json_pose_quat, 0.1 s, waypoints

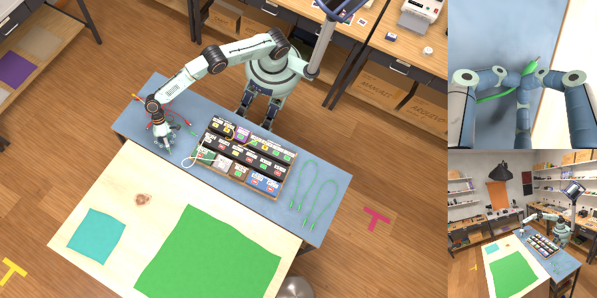R 653 -213 16, 35 45 -82, 93 -21 29, 1, tips 0 -10 133, 5 3 130, -8 6 133. Base. Camera 1095 351 1626, -34 -18 -92, -52 85 2
{"arm": {"position": [0.653, -0.213, 0.016], "rotation": [0.057, -0.719, -0.627, -0.294], "gripper": 0.001, "thumb": [0.000, -0.010, 0.133], "index": [0.005, 0.003, 0.130], "middle": [-0.008, 0.006, 0.133]}, "base": [0.000, 0.000, 0.000]}

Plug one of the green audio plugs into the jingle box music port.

{"arm": {"position": [0.653, -0.213, 0.009], "rotation": [0.058, -0.720, -0.627, -0.293], "gripper": 0.000, "thumb": [0.000, -0.013, 0.130], "index": [0.009, 0.006, 0.129], "middle": [-0.009, 0.005, 0.129]}}
